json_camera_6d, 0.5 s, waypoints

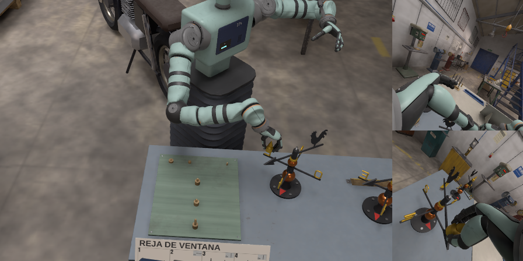R 284 67 1559, -5 72 69, 97 19 -13, 20, tips 13 22 104, 20 54 105, 6 55 106. L 499 -338 1562, -62 71 -34, -76 -44 47, 81, tips 13 10 103, 18 -89 104, 3 -89 105. Base. Camera 2124, 4 -73 -68
{"right": {"position": [0.284, 0.067, 1.559], "rotation": [0.226, -0.662, 0.715, 0.973, 0.190, -0.131], "gripper": 0.020, "thumb": [0.013, 0.022, 0.104], "index": [0.020, 0.054, 0.105], "middle": [0.006, 0.055, 0.106]}, "left": {"position": [0.499, -0.338, 1.562], "rotation": [-0.182, -0.550, -0.815, -0.763, -0.444, 0.470], "gripper": 0.081, "thumb": [0.013, 0.010, 0.103], "index": [0.018, -0.089, 0.104], "middle": [0.003, -0.089, 0.105]}, "base": [0.000, 0.000, 0.000]}

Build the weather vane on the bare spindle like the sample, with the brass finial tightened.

{"right": {"position": [0.356, 0.050, 1.564], "rotation": [-0.079, -0.689, 0.720, 0.996, -0.022, 0.088], "gripper": 0.005, "thumb": [0.013, 0.032, 0.102], "index": [0.019, 0.051, 0.104], "middle": [0.005, 0.050, 0.104]}, "left": {"position": [0.499, -0.338, 1.562], "rotation": [-0.183, -0.551, -0.814, -0.762, -0.443, 0.471], "gripper": 0.081, "thumb": [0.013, 0.010, 0.103], "index": [0.018, -0.089, 0.104], "middle": [0.003, -0.089, 0.105]}, "base": [0.000, 0.000, 0.000]}
